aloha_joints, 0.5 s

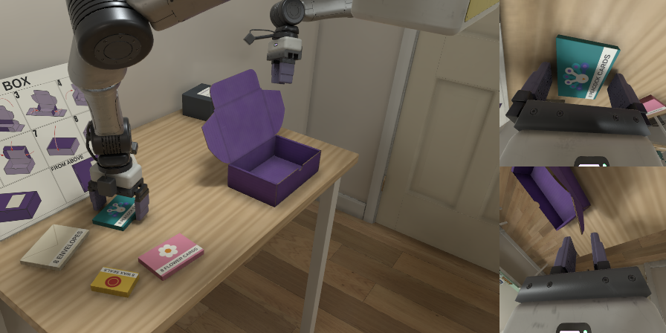R joints 44 43 -73 110 76 -74 -3, 376 -128 1001, -23 36 -90, 84 -39 -37, 28. L joints 63 45 -122 74 80 -36 -31, 449 380 821, 0 0 -100, -94 -34 0, 94. Torso joints 707. Base. Camera -238 873 1408, 50 -71 -51, -80 -60 5
[1.094, 0.780, -2.127, 1.286, 1.403, -0.635, -0.534, 1.00, 0.760, 0.752, -1.273, 1.928, 1.330, -1.283, -0.051, 0.29, 0.707, 0.000, 0.000, 0.000]

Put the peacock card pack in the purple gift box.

[1.076, 0.764, -2.122, 1.259, 1.406, -0.627, -0.542, 0.77, 0.760, 0.752, -1.273, 1.928, 1.330, -1.282, -0.051, 0.29, 0.707, 0.000, 0.000, 0.000]
